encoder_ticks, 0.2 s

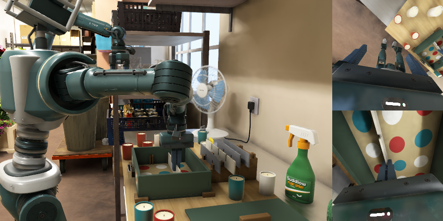R joints 102 69 -122 121 -97 70 -11, 367 -304 54, 0 0 -100, -89 46 0, 3. L joints 159 20 -144 105 -29 71 -139, 395 138 332, 0 0 -100, 0 -100 0, 110. Torso joints 474. Base. Camera -236 -1016 407, 61 78 -16, 79 -62 1
3214,2832,658,3421,946,2846,1922,3,3859,2271,413,3240,1714,2857,471,110,474,0,0,2048

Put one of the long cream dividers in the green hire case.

3214,2832,658,3421,945,2846,1922,19,3859,2271,413,3240,1714,2857,471,110,474,0,0,2048
